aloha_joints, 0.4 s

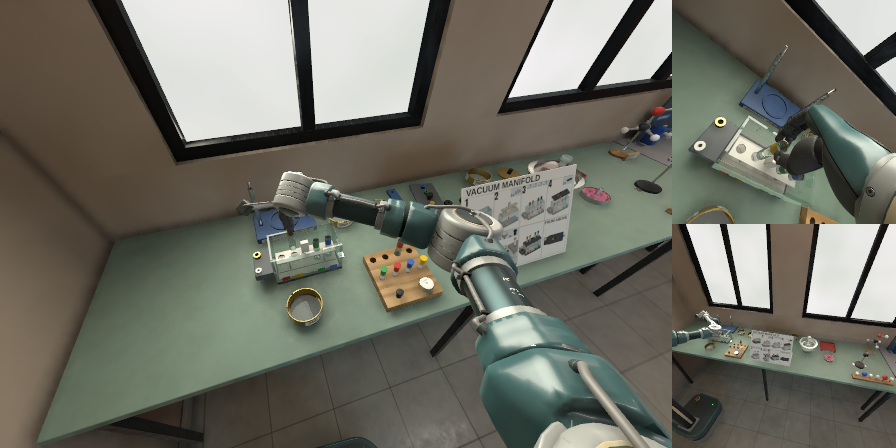R joints 69 25 -77 89 41 -73 60, 630 8 186, -2 2 -100, 100 9 -2, 11, tips 14 33 124, 23 60 125, 6 60 125, -10 43 56, -22 42 51. Torso joints 780. Base. Head -12 46. Camera 134 -19 702, 68 -14 -72, -21 -98 0
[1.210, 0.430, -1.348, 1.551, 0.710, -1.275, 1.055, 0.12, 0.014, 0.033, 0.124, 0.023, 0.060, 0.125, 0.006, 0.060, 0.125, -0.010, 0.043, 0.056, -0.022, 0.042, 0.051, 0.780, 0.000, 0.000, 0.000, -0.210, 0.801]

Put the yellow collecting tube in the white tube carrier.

[1.166, 0.428, -1.365, 1.536, 0.651, -1.231, 1.073, 0.00, 0.016, 0.048, 0.119, 0.022, 0.052, 0.122, 0.006, 0.052, 0.122, -0.010, 0.043, 0.056, -0.022, 0.042, 0.051, 0.780, 0.000, 0.000, 0.000, -0.210, 0.801]
